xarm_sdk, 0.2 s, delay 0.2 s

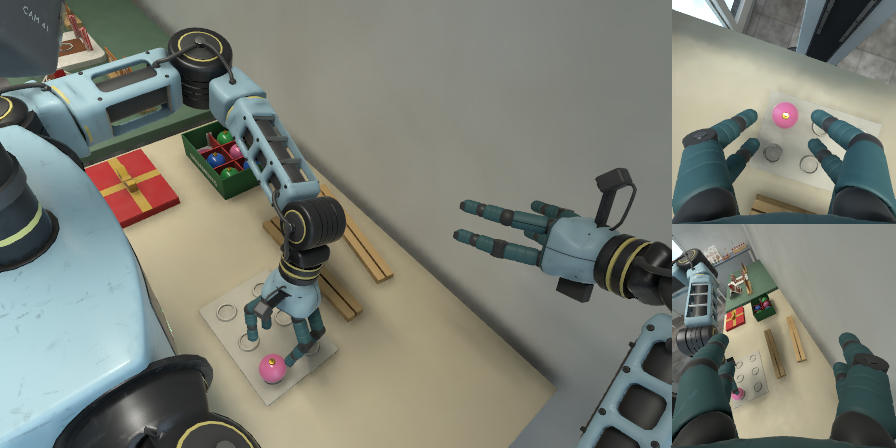R 520 -199 355, 14 88 -45, 91 -29 -30, 112, tips 19 -66 131, 19 66 131, -19 66 131, -19 -66 131. L 262 -58 109, -36 -12 -92, -32 95 0, 55, tips 19 36 131, 19 -35 131, -19 -36 131, -19 36 131. Base. Camera 103 -323 743, 46 48 -75, 77 -63 7
right.set_servo_cartesian([520.1, -198.7, 354.5, -146.7, -57.1, 43.2])
right.set_gripper_position(850)
right.move_thumb(18.6, -65.9, 131.1)
right.move_index(18.6, 65.7, 131.2)
right.move_middle(-18.6, 65.7, 131.2)
right.move_ring(-18.6, -65.7, 131.2)
left.set_servo_cartesian([262.5, -58.0, 109.3, -179.9, -22.6, -161.3])
left.set_gripper_position(417)
left.move_thumb(18.6, 35.7, 130.7)
left.move_index(18.6, -35.3, 130.7)
left.move_middle(-18.6, -36.1, 131.3)
left.move_ring(-18.6, 36.0, 131.3)
base.move(0.0, 0.0, 0.0)

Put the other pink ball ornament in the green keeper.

right.set_servo_cartesian([520.4, -198.1, 355.1, -146.8, -57.0, 43.3])
left.set_servo_cartesian([251.1, -63.7, 103.1, -180.0, -22.7, -161.8])
left.set_gripper_position(421)
left.move_thumb(18.6, 35.9, 130.7)
left.move_index(18.6, -35.7, 130.7)
left.move_middle(-18.6, -36.4, 131.3)
left.move_ring(-18.6, 36.4, 131.4)
base.move(-0.2, -0.1, 0.0)
